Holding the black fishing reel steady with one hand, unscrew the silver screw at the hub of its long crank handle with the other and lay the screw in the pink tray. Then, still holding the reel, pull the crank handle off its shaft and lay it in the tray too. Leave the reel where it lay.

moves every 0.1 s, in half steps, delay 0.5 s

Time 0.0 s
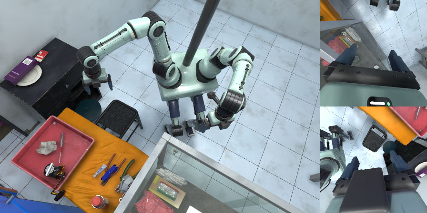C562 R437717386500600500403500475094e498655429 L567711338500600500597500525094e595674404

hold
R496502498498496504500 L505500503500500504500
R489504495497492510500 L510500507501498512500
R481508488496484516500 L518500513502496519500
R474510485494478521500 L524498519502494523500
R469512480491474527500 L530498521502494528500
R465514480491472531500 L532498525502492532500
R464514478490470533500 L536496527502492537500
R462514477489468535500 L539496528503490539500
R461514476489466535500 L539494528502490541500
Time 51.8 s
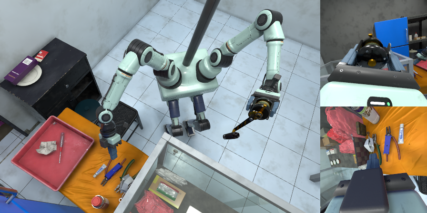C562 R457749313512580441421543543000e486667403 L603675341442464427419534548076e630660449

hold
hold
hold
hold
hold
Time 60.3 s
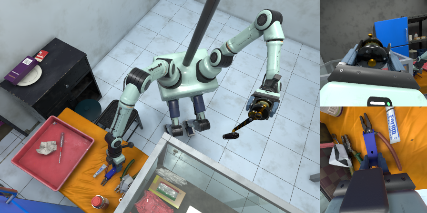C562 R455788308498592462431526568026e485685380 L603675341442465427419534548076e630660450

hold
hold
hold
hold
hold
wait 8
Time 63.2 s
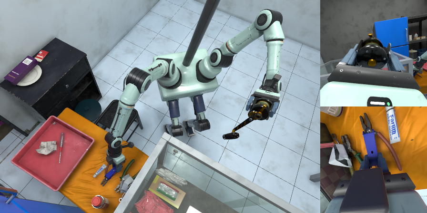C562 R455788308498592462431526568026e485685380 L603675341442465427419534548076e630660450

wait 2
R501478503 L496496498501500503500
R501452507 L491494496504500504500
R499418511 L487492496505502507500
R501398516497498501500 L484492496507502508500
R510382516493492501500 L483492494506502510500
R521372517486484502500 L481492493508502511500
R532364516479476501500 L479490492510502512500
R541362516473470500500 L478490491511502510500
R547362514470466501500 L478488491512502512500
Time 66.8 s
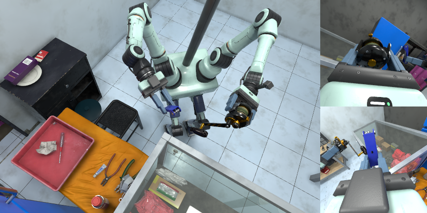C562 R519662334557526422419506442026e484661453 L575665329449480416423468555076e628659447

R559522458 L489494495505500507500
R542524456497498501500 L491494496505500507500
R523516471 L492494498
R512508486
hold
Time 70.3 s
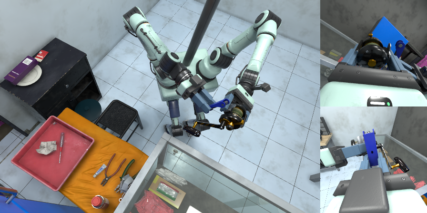C562 R553662335563511423427476436026e479662445 L569663327450484415427455552076e627659445

R510504485
R507504490
R506504492
hold
R501502498
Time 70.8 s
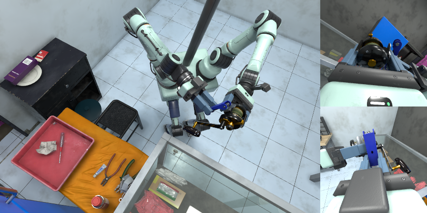C562 R555663333563511423427476436026e479662443 L569663327450484415427455552076e627659445

hold
hold
hold
R503502499 L499496502
R506504501
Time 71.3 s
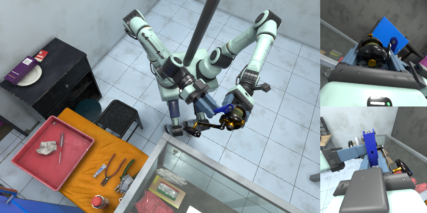C562 R556664331563511423427476436026e479662440 L569663326450484415427455551076e627659445

R512506504
R516508508
R521508512
R521508512
R522508513
R522510513
hold
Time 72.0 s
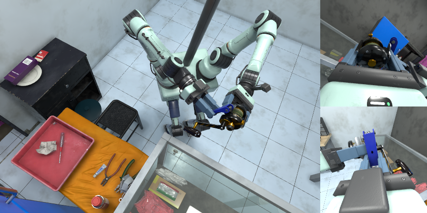C562 R557664331563511423426476437026e479662440 L570664326450484415427455551076e627659445

hold
R518506509
L489492499499500502500
hold
hold
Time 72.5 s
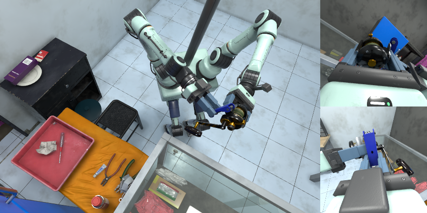C562 R558665332561510422425476438026e480661441 L571664327449484415427455552076e627659445

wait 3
R520508514503492504500
R522506520503490504500
R520504523506492505500
R516502526511492510500
R514500525515494514500e565478544
R514500527518496518500e580476546
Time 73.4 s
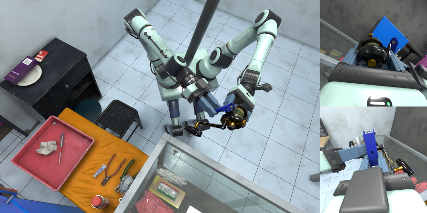C562 R558665333561510422425476438026e480661441 L571664327449484415427455552076e627659445

R514498527519498520500e588478543
R513498529521498521500e585484535
R513496529524498523500
R512494530528498525500 L495496488
R512490530529498523500
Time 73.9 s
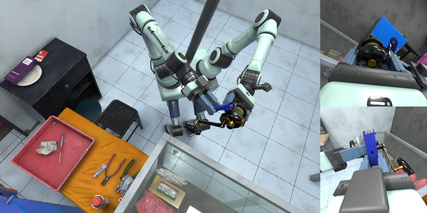C562 R558664334560517422425477438026e485659445 L570664328448483416429455553076e628659446

R512490530529500523500
R510490529529500523500
R512488530531500524500
R512486530531498522500
R513486529531498522500
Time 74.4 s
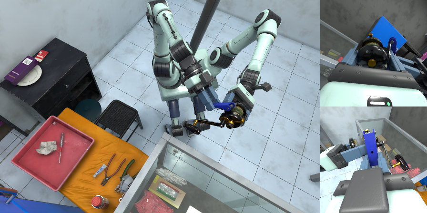C562 R556663337552537423425476438026e504655453 L570664328448483417429455554076e628659446

R514486527531498522500
R514486527532498520500
R514484527532498520500
R516484526532498520500
R516482526532500520500
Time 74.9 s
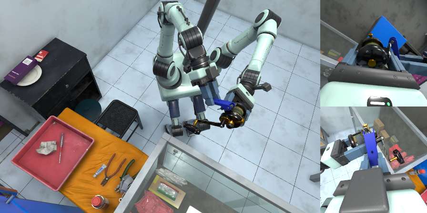C562 R555660339540557428425476439026e517654450 L570664328448483417429455554076e628659446

R517484524531500518500
R516488521524496510500
hold
hold
R516502517
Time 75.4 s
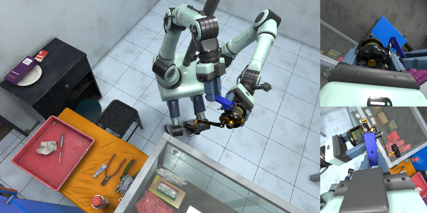C562 R554656342522577440425474439026e524654438 L570664328448483416429455554076e628659446

hold
hold
hold
hold
hold
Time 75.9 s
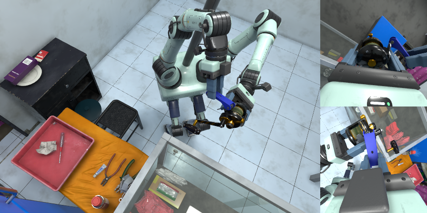C562 R554654343514583447425474440026e529655427 L570663328448483417429455554076e627659446

hold
hold
hold
hold
hold
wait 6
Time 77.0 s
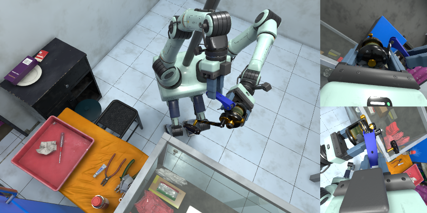C562 R554654343514583447425474440026e529655427 L570663328448483417429455554076e628659446

hold
hold
hold
hold
hold
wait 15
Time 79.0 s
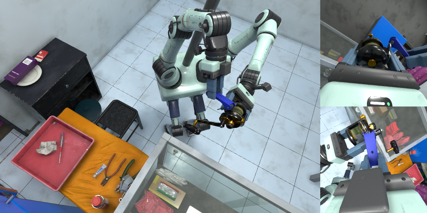C562 R554654343514583447425474440026e529655427 L570663328448483417429455554076e628659446

hold
hold
hold
hold
hold
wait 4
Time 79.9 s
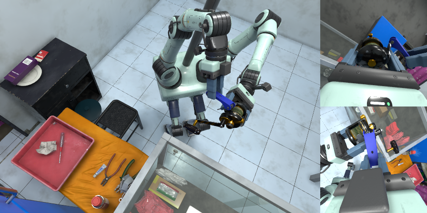C562 R554654343514583447425474440026e529655427 L570663328448483417429455554076e628659446

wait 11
R505502507502488492500
R495502497495486487500
R485504486488482479500
R479504479484482474500
R485502477481478471500
R494502477477478469500
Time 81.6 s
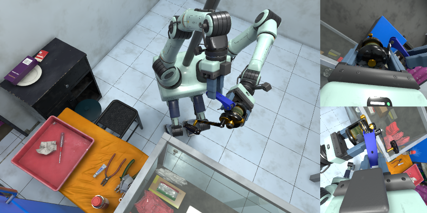C562 R554654343514583446425474440026e529655427 L570663328448483417429455554076e628659446

R503502479477476466500
R509500482477476466500
R510498485477476466500
R510498485477476466500
R510500485477474464500e449506508
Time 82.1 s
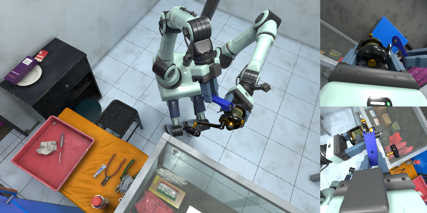C562 R551654339533574441429479433026e519653433 L569663327449484415427455552076e627659445

R510500485477474464500
R509500487478474467500
R510500489478476467500
R514502498479476470500
R514508512480480472500
